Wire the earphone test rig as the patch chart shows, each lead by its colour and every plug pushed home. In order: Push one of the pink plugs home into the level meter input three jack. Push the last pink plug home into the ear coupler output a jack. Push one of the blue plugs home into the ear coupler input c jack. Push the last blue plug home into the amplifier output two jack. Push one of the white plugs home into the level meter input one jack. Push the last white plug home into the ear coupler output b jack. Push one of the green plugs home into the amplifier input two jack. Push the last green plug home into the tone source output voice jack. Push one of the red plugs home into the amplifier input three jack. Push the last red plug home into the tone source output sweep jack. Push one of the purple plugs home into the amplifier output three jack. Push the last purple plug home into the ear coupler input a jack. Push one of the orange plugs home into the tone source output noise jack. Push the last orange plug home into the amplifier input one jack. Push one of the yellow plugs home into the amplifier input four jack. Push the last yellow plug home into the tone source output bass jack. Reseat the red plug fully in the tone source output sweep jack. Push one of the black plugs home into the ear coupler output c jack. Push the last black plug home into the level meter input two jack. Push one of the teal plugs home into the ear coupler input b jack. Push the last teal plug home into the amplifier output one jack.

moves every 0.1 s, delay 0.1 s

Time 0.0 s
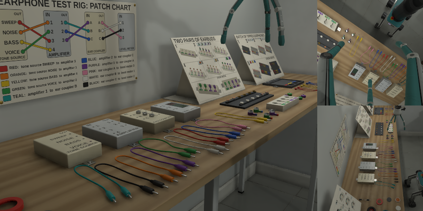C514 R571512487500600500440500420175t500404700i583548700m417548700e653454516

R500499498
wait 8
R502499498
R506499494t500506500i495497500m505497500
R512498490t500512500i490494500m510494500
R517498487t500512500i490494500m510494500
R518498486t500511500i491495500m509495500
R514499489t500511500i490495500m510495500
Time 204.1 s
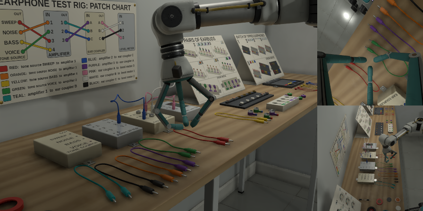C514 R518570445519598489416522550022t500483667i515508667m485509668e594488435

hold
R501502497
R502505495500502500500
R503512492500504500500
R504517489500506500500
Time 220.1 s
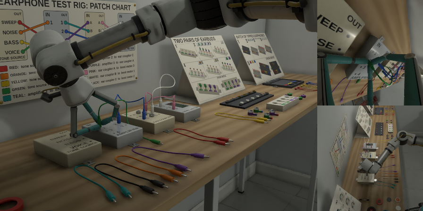C514 R460573465529580552541440569007t500487664i507504665m493504665e527488422

hold
hold
hold
R500499499
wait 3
R500500499t500503499i493497497m507497496
R501502499t500501500i499499500m502499500
R501504499500500499500t500499500i501500500m499500500
Rt500498500i501500500m499500500
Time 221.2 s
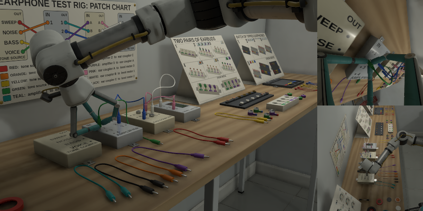C514 R460573465529580552540440569008t500487664i508505665m492505666e527488422

R501504499t500497500i501500499m499501499
Rt500497500i501501499m498501499
Rt500495501i502501499m498501499
Rt500495502i502501500m498501500
R500500498t500494502
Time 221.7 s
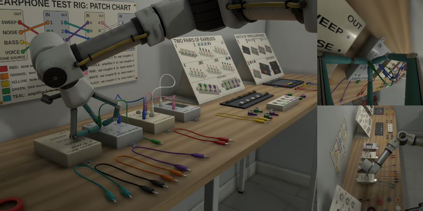C514 R460574465530580552540440569014t500485662i511507665m489506665e527489422

R500499498t500494503
R500498498
R500498498t500494504
R500497498500500501500t500494504
R500495497497500502500
R499493496492500505500
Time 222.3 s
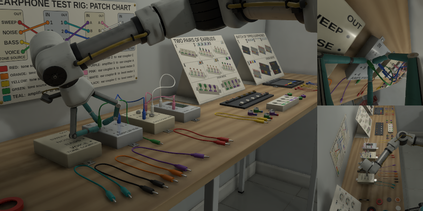C514 R460573465530580552540440570016t500482664i511507665m489507665e527488422

R499491496487500507500
R499489496484500509500
R499489496485500509500t500502500i503502501m496502501
R499491496488500507500t500504500i504502502m496502502
Rt500504500
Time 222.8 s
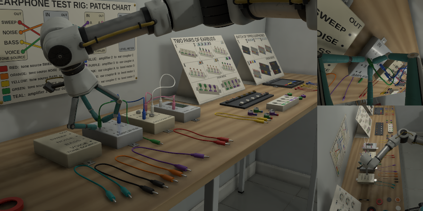C514 R459571463522590538545456578020t500478667i512507665m488507665e533487426

R499497498496500502500m498501501
Rt500500501i501501501
hold
hold
Rt500502500i499499500m501500500
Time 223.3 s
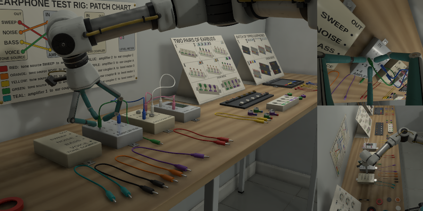C514 R458570462519593532546463580024t500481668i515509667m484509667e535486427

Rt500505500i496497500m504498500
Rt500505500
Rt500505500i496498500m504498500
Rt500505500i496498500m504498500
Rt500505500i496498500m504498500
Rt500503500i500500501m500500501
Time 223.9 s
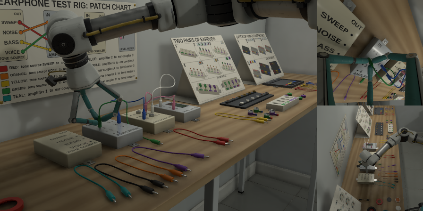C514 R458570462519593532546463580010t500490668i510506667m489506667e535486427

Rt500502498i497498498m503498498
Rt500505496i492496495m507496495
Rt500507495i489494493m511494493
Rt500507495i489494493m511494493
hold
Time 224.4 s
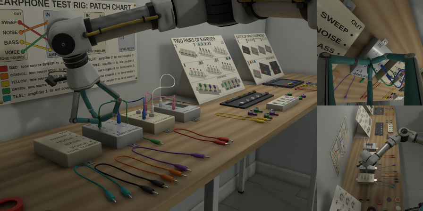C514 R458570462519593532546463580005t500494665i509504666m490505666e535486427

hold
Ri489494493m511494494
hold
Ri488494493m512494494
hold
R500499498
R500500498
R500503498
R500506498
R500509498
R500512498
R501513498e497505499
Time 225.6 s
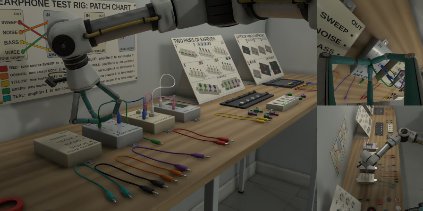C514 R458571462518593532547463580005t500495664i509505666m490506666e535487427

R501513498t500505498i487493492m513492492
Rt500505498i485491491m515491491
R501510498t500506498i484490490m516490490
Rt500508495
Rm517489490
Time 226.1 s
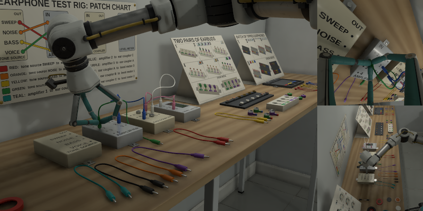C514 R458572462518593532547463580005t500496662i509506665m490507665e535487426

Rt500509496i483489490
Rt500508496i482489489m518488489
Ri482489488
hold
R501505498t500508497
hold
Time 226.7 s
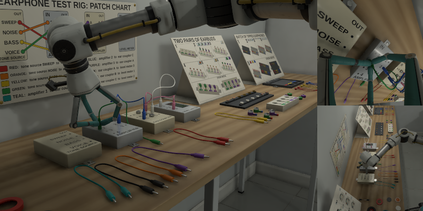C514 R458573462518593532547463580004t500497661i509506666m490507666e535488426

R502506499
hold
R502506500
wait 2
R502505500t500506498i485491491m515490491
R502503500t500502499i493496497m507496497
R502501500t500499500i500500501m500500501
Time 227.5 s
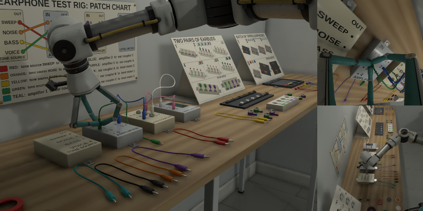C514 R458573462518593532546463580004t500497661i509506666m490507666e535488427

R502498500i501501500m499500500
R502494499t500498500i502501500m499501500
R502489499t500497501i502501500m499501500
R502485499t500494501i503502500m497502500
R501482499499500501500t500485504i508505501m491505501
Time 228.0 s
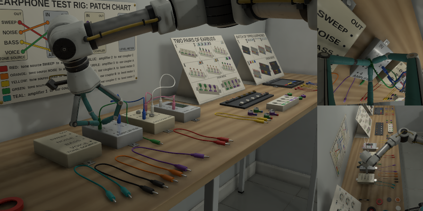C514 R458572462519593532546463580010t500493662i511507666m488508666e535487427

R501483500493500504500t500480504i513507501m487507501
R502484502487500508500t500479514i515508511m484508515
R503486503482500511500t500482527i516509526m484508530
R504487504480500512500t500487529i513507528m485508528
R502488503480500512500t500490517i509505516m487508515
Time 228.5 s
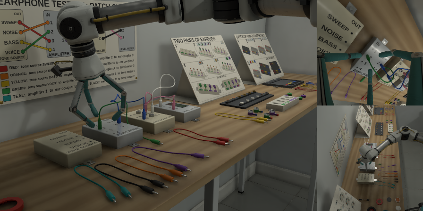C514 R459567463511597519549478584065t500462687i534520687m465520691e540485429

R502489502482500511500t500484507i513507507m488507504e513502506
R501492501487500507500t500486503m493504501
R501495500493500504500i507504502
hold
hold
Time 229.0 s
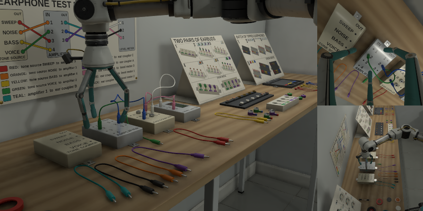C514 R458564462500600500550500587099t500444700i548528699m452528699e546485431

hold
R500498498
R500497498
R500495498
R501493498
R501492498
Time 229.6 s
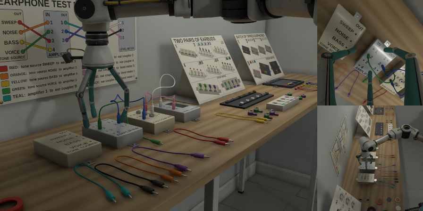C514 R458563462500600500550500587099t500444700i548528700m452528699e546485431

R501491498
R500491499
R500491499
R500491499
R500491498
